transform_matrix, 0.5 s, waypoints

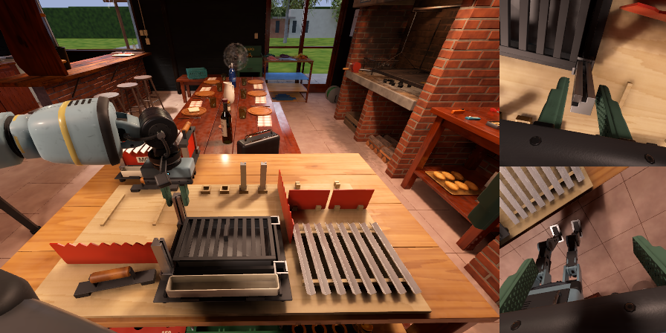R 350 -253 334, 0 0 -100, 0 -100 0, 110. L 432 324 142, 0 0 -100, -31 95 0, 32. Base. Head 17 34. Camera 103 26 526, 79 24 -57, 29 -96 0
right matrix: 1.000 0.000 0.003 0.350 0.000 -1.000 0.000 -0.253 0.003 0.000 -1.000 0.334; gripper: 0.110
left matrix: -0.951 -0.308 0.002 0.432 -0.308 0.951 -0.002 0.324 -0.001 -0.003 -1.000 0.142; gripper: 0.032
base: 0.000 0.000 0.000
head: 0.294 0.600

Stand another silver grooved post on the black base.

right matrix: 1.000 0.000 0.004 0.350 0.000 -1.000 0.000 -0.253 0.004 0.000 -1.000 0.334
left matrix: -0.951 -0.308 0.002 0.432 -0.308 0.951 -0.001 0.324 -0.001 -0.001 -1.000 0.186
